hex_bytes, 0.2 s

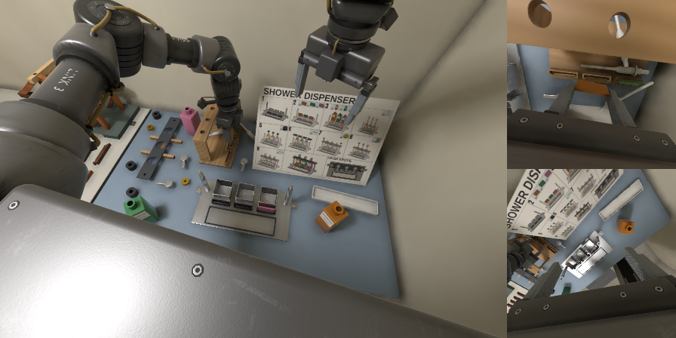R 143 286 333, 0 100 0, 73 0 -68, 110. L -82 584 518, 0 100 0, 30 0 96, 55. Base. Camera 678, 0 85 52, 100 0 0

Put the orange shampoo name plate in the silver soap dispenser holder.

80080080080080080000078B6046CD7F2806A9D885800800800
